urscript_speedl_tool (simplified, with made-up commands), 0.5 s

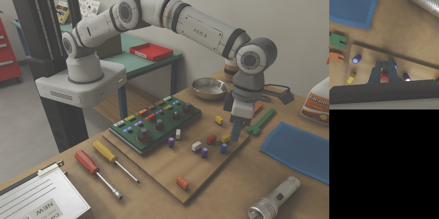R 205 378 450, 0 100 -1, -36 -1 -93, 14. Camera 443, 1 55 83, 100 -2 0

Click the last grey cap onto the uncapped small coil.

speedl(in_tool([-0.167, -0.042, -0.038, 0.00, 0.00, 0.00]), a=5)
rq_move(255)
